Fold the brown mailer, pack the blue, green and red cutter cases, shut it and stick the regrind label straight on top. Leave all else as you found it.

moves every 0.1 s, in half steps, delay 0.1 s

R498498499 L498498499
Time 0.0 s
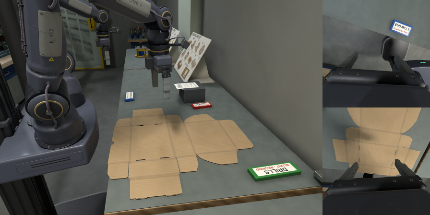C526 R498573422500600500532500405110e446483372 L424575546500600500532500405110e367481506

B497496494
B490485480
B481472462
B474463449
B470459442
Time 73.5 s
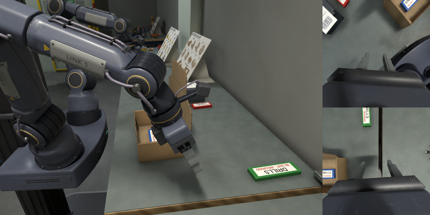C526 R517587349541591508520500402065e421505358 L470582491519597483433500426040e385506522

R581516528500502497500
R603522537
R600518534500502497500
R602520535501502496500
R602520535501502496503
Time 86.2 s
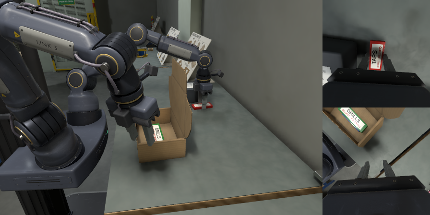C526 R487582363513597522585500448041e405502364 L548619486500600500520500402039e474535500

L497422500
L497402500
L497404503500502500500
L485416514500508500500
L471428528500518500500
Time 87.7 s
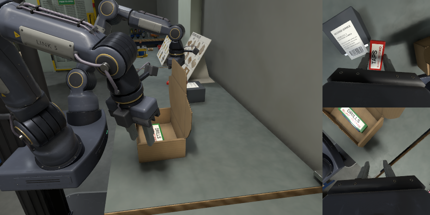C526 R487582363513597522585500448041e405502364 L516591495501600500461500408039e443510514

L423498488499538502500
L422498486500538500500
L425498477500536500500
L428498470500536500500
L436500458499538502500
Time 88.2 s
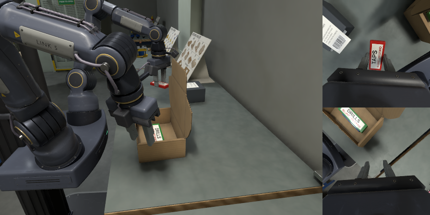C526 R487582363513597522585500448041e405502364 L495591490501600500432501427039e427505517

L444500446500538503500
L458500426500536500500
L468502411500534500500
L484502399500530500500
L498502395500524500500
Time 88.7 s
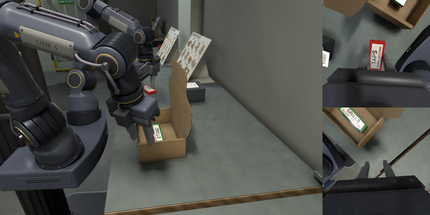C526 R487582363513597522585500448041e406502364 L483592473500600500411500454039e424503516

L507502392499522502500
L508502396497520500500
L510502394498520499500
L510502397498520499500
L510504394498520499500
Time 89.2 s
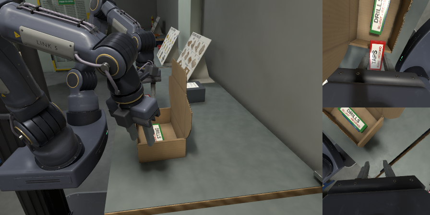C526 R487582363514597522585500448041e405502364 L485593446500600500404500473039e440506503

L509504402498518499500
L506502439
L501498480500504500500
R497498503
hold
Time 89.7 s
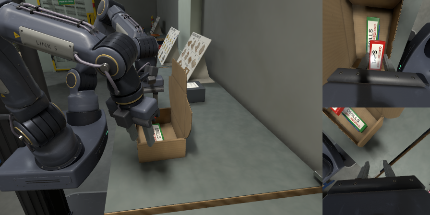C526 R487582363513597522585500448041e405502364 L487594426500600500401500485039e449510490

hold
hold
hold
L499498504
hold
hold
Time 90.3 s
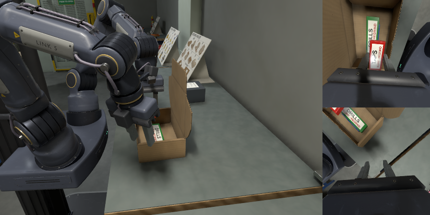C526 R487582363513597522585500448041e405502364 L487594426500600500401500485039e449510490

hold
L517522475
L534546452
L531564458
L517568478
L504556493
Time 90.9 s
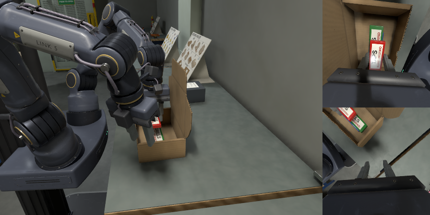C526 R487582362513597522585500448041e406502364 L493602420499600501401499485039e456515483

L499538502498498499518
L499518502
hold
hold
hold
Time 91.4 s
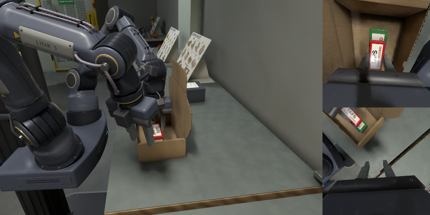C526 R487582363514597522585500448041e405502364 L493611418500600500401500484043e459518480

hold
hold
hold
R512484510500486500500 L496462502
R528470519500470500500 L496424505
R537462524500462500500 L496406510498502499500
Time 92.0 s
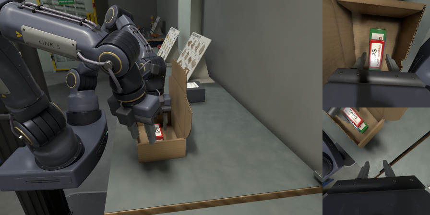C526 R489580364512597523589500454041e406502363 L493606418500600500401500484057e458518481

R536464526500464500500 L497412521497500500496
R534464525500464500500 L499422544493500499500
R536464523500464500500 L500432564489500498493
R534464525501464498500 L500442577489500498500
R539464526501464498500e554520475 L501446581487500499500
